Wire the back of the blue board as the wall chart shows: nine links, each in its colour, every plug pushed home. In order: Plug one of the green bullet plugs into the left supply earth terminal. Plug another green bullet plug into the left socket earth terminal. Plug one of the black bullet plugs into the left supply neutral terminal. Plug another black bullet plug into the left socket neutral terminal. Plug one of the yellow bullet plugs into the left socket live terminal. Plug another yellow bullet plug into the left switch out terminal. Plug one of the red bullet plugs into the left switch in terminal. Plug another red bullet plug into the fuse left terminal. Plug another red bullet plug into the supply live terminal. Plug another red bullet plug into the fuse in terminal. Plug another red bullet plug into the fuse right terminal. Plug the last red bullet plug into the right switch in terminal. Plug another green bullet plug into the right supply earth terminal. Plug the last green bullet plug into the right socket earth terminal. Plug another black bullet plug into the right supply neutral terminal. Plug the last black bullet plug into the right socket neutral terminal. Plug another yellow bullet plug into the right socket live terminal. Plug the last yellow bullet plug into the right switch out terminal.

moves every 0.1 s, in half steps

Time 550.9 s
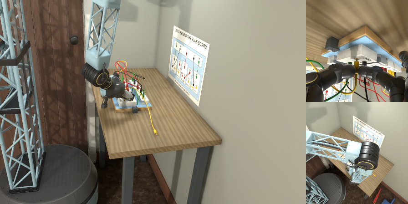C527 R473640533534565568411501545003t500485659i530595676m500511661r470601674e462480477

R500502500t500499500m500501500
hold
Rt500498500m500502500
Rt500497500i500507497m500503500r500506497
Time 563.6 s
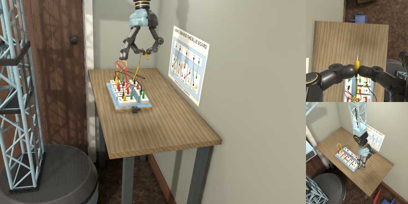C527 R496578510514595472406504467003t500485658i530594676m500512661r470595676e465396540

R434464591560510517500
R439480592555524524500e491484528
R439496584551532528500e516510529
R440518580554536525500e530536487
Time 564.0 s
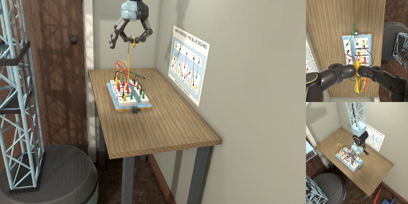C527 R482572530501599510402503481003t500485658i530594676m500512661r470595676e461391543

R441536576558542516500e542562447
R451552558555538506500e550584430
R468564539545528496500e551600416
R478574529537522490500e539610394
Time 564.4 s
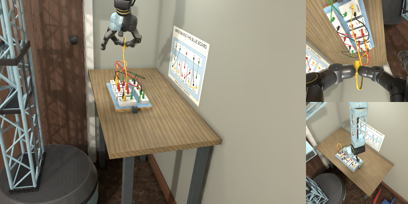C527 R470580546499589546400495508003t500485658i530594676m500512661r470595676e470406531

R483578520532520487500e527618380
R486584509527518488500e520624390
R492588504523516490500e513626400
R495590504519514492500
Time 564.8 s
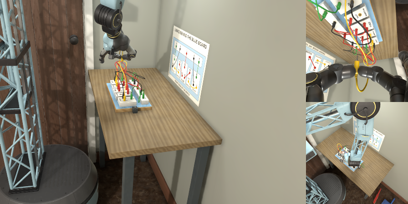C527 R467598550515575565402500522003t500485658i530594676m500512661r470595676e475432509

R495594504518512493500
R494598501515514494500
R496602499512512494500
R496608499508510496500
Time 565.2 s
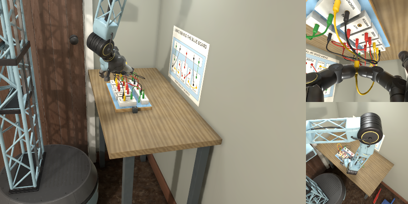C527 R467619551523566571405501530003t500485658i530594676m500512661r470595676e475459495

R497602500506508499500
R497576500503504500500
R500544500
R500518500
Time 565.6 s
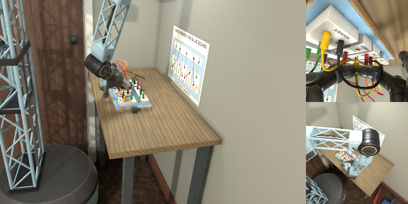C527 R466635551526563573406500533003t500485658i530594676m500512661r470595676e474478492

Rt500513492i500499501m500479487r500498500
Rt500510494i500497502m500484491r500496501
Rt500508496m500487493r500497501
Ri500499500r500500501
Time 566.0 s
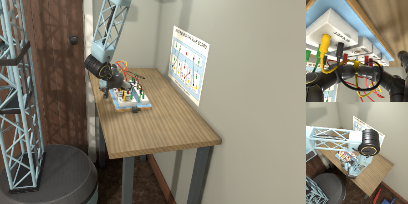C527 R466636551526564572406501533003t500485658i530592677m500511661r470592677e474479492

R496500499497500500500i500501499r500502500
R492500497494500501500
R492502494494502501500e496496495
R492504494e494498491
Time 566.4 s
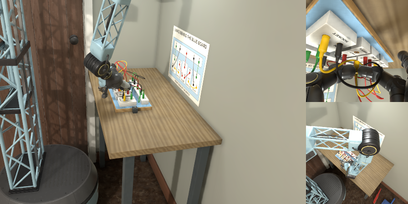C527 R465636551526566570406501534003t500485659i530593677m500512661r470594677e474478492

R492506497
R497506498t500509495i500501500m500486492r500501499
R500506500t500511494m500484490
R502504501t500512492i500501500m500481488
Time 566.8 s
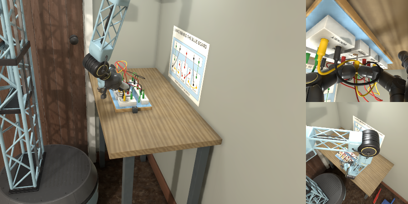C527 R464637550526566570406502534003t500485659i530594676m500512661r470594677e474479491

R506502502t500513491m500479486
R508500503t500515490m500477484
Rt500516489m500475482
R503500502t500514491i500499500m500479486r500499500
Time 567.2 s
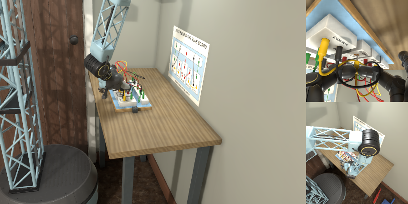C527 R466637551526566570406501534003t500486659i530595676m500512661r470594676e474479492

Rt500510494i500496501m500484491r500496501
Rt500508495i500497501m500487493r500497501
Ri500500501r500500501
Ri500502500r500502500
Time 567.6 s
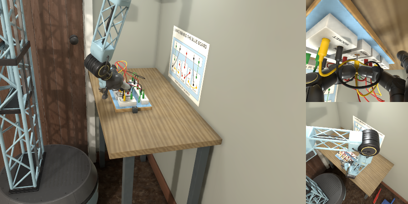C527 R466637551526566570406501534003t500485659i530592677m500512661r470592677e474479492

hold
R499496502497498500500
R496492502495498504500
R490494500496498502500
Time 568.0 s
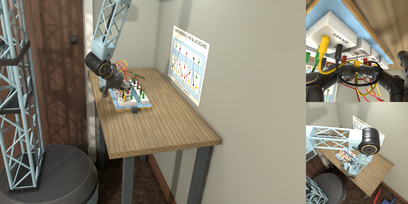C527 R465636551525568569406501533003t500485659i530593677m500512661r470593677e475477493

R483498500
R476500499
R476500499
R478502499t500510494i500501499m500484491r500501499
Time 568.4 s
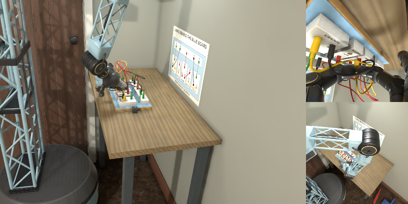C527 R461636551525568569405501533003t500485659i530593677m500512661r470593677e474477492

R484502498t500511493m500482489
R491502498t500513492m500480487
R496500499t500514491m500478485
Rt500516490m500476483
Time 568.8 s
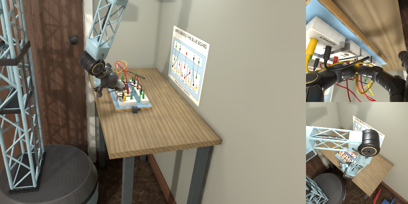C527 R459637551525568569405501532003t500486659i530594676m500511661r470594676e474478491

Rt500517489m500475482
hold
R497502500496502492500m500474482
R494502501492502484500
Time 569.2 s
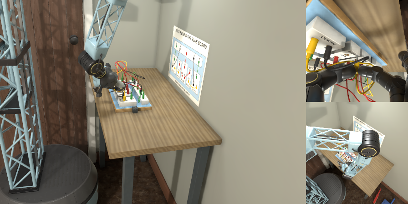C527 R459637551528569567406506533003t500486659i530594676m500512661r470594676e473478491

R492502501493502482500
R496502502493502482500
R506502502e490510487
R514500501499500494500e495502494
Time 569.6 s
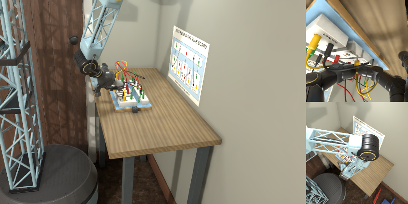C527 R459637551535568564407516533003t500486659i530594676m500512661r470594676e471481487

R519500502t500516489m500475483e502496501
R520500503500500500500t500512492i500498501m500480488r500498501e505494506
R520500503500500503500t500509495i500496502m500486492r500496502
R519498502502500504500i500498501r500498501
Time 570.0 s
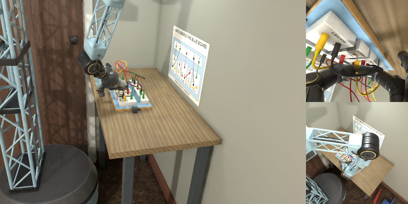C527 R464637551535568565407516533003t500486659i530592677m500512662r470592677e471480488

R514500501503500510500i500501500r500501500
R511500498505500514500
R508500499506500515500
R505500496505500514500t500510493m500484490
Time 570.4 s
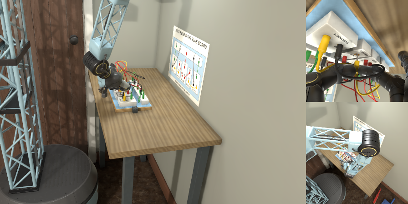C527 R465637551529568567406507534003t500486659i530594677m500512662r470594677e473478491

Rt500512492m500481488
Rm500482489
Rt500509495i500499500m500486492r500499500
hold
Ri500500499r500500499
R502500501503500502500
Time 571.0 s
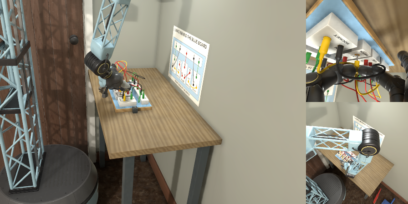C527 R466637551527569568406504534003t500486659i530593677m500512662r470593677e474477492

R502502501505500504500
R502504501
R502506501502500501500
R502508501
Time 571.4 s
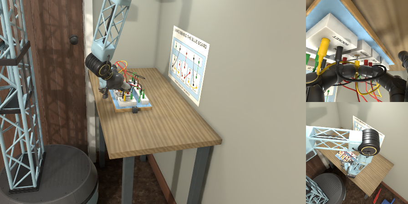C527 R466638551526568569406501534003t500486659i530594676m500512662r470594676e474478492

R500508500
R500508500t500510493i500501500m500484490r500501500
R500510500t500512492m500481488
R500500500t500513491m500479486
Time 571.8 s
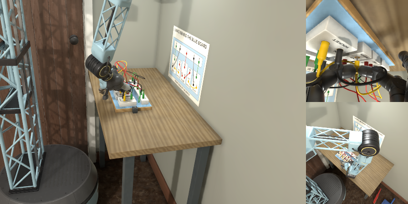C527 R466639551526567569406501534003t500486659i530595676m500512662r470595676e474480492

Rt500515490m500477484
hold
hold
hold
hold
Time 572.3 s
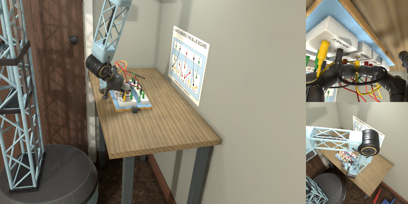C527 R466639551526568569406501534003t500486659i530595676m500512662r470595676e474479492

Rt500514490m500477485
R498502499501498498500t500511493i500496502m500482489r500496502
R498504499t500509494m500486492r500497502
R498506499500498497500i500499501m500485491r500499501
R498508499t500511493m500482489
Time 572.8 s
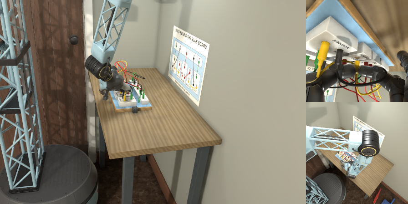C527 R466639551526567570405502532003t500486659i530592677m500512662r470592677e474480492

Rt500513492i500502499m500480488r500502499
Rt500514491m500478486
Rt500515490i500501499m500476484
R500504500t500517489m500474482
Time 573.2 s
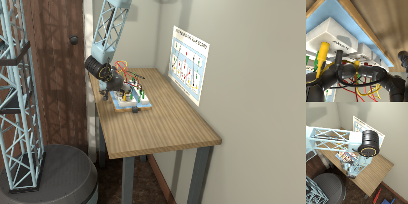C527 R466639551526567570405503532003t500486659i530594677m500512662r470594677e474480492

Ri500501499
Rt500512492i500509496m500481487r500508496
R500502500t500502496i500520489m500494494r500519489
Rt500495499i500524486m500504498r500523486
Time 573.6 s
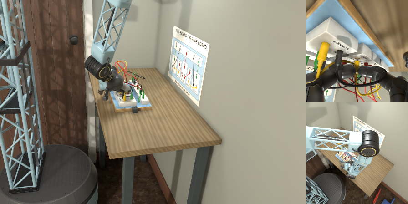C527 R466640551526567570405503532003t500485659i530606670m500512661r470606671e474480492

R500500500498500503500t500494499i500519487m500506499r500519487
R502492501484502508500t500494499i500513490m500507500r500513490
R502484504469504514500t500495500i500508493m500504501r500509493
R501480506460504517500i500505496
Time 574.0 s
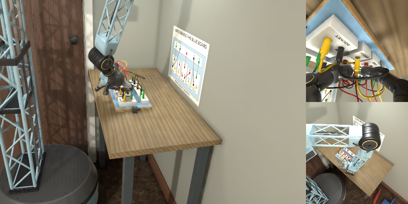C527 R466638551522578558406501534015t500479658i530623658m500518660r470623658e478474497

R501478506458504519500t500499500e545422594
R499484504469502514500t500501500e530444570
hold
hold
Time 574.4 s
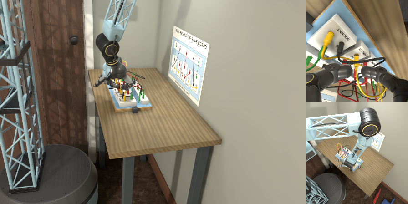C527 R466636551516588544406500535015t500479658i530625657m500518660r470625657e484462510

hold
hold
Rt500503500m500497500
Rt500505500m500495500
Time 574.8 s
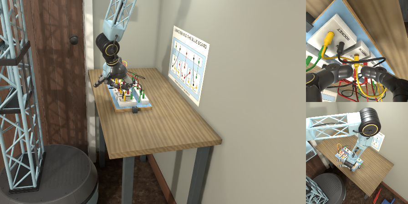C527 R466636551516589544406500535013t500481658i530625657m500517660r470625657e484462511

Rm500495500
Rt500504500m500495500
Rt500504500m500495500
R498500499m500495500
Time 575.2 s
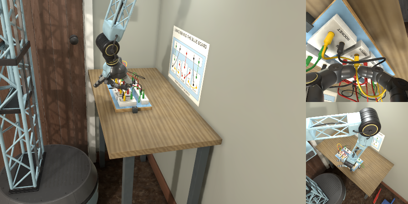C527 R466636551516589544406500535002t500486658i530625657m500511660r470625657e484462511

R498504499t500504500m500495500
R500510500t500504500m500495500
R500514500t500499500m500494500
R500514500t500503498i500499501m500494496r500499501
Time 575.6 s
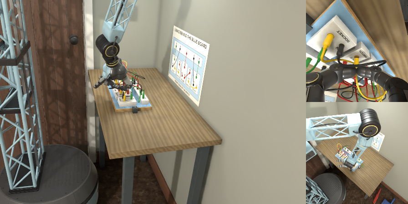C527 R466637551516589544406500535000t500486659i530625657m500508661r470625657e484464511

R500518500i500497503m500494496r500497503
R499520502499500502500
R499518502i500497503r500497503
hold
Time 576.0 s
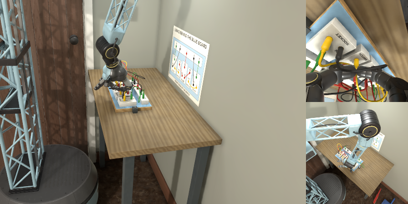C527 R466639551516589543406500535000t500486657i530622660m500509659r470622660e484465511

hold
R500504503t500502500m500497499
R500500503t500500501i500501499m500499500r500501499
R500500503t500499500m500501500
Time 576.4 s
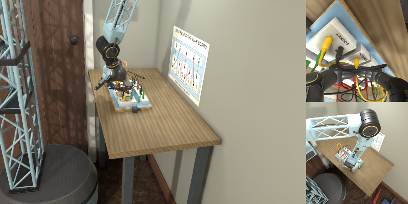C527 R466639551515589543406499535000t500486657i530621660m500509660r470621660e485465511

R499498502
R498482499t500498500m500502500
R499462494t500498500m500502500
R498436493t500494500i500501499m500507500r500501499e486434489
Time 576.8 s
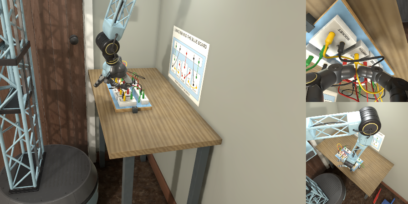C527 R466635551515589543406499535002t500485657i530622659m500510660r470622660e484461512

R498416493t500491500i500502499m500510500r500502498
R498404493i500502498
R498402493503500500500t500496500r500502498
R494404488m500503500e457400478
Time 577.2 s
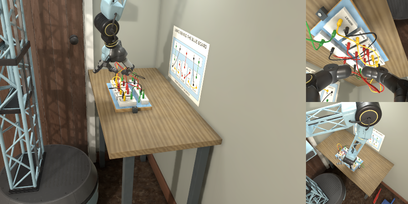C527 R465613549516589543406500535019t500477657i530621660m500520660r470624658e479440510

R491408478503500500500i500504496e447404468
R486414462506500499500e436412455
R481424448508500499500i500505496
R477442438510498497500i500505496
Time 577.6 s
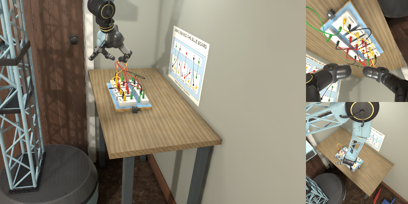C527 R463596541517587546406500535021t500477657i530622659m500521660r470624657e466421502

R475458434510498497500i500503497
R481474446508500499500
R489486464
R494496485i500503497
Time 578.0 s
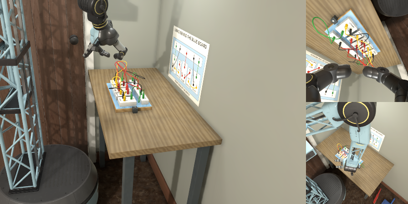C527 R458590530518585550406499535021t500477657i530622659m500521660r470624657e458415495

hold
R500500500
hold
R500502503t500501500i500502498m500499500
R504514515497498500500
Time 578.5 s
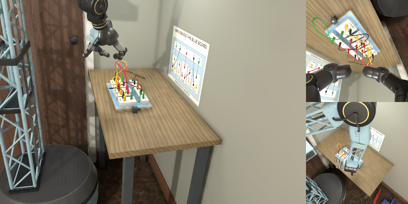C527 R458590530518585550406499535021t500477657i530622659m500521660r470624657e458415495

R510530530494498501500t500504499i500501499m500494498r500497502
R520550550492496504500t500501500i500503497m500499500r500501500
R526568562489496504500m500499500
R525582564488496503500t500505498i500501499m500492497r500498502
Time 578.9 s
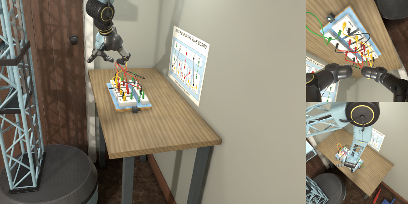C527 R462600539515587546405499532016t500479657i530621660m500518659r470624657e467425500

R519590554489496502500t500500501i500504497m500500501r500501500
R511598538492498501500t500501500m500498500r500500501
R508602523t500499501m500503502r500502499
R507600518e537604520
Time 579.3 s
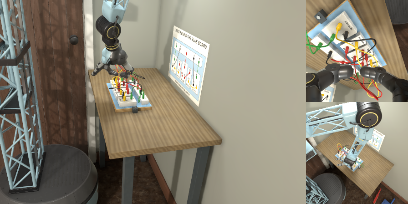C527 R465621548513590542405499530012t500480657i530624658m500516659r470625657e481446510

R506590515
R503566512
R503542510497500500500
R502518504
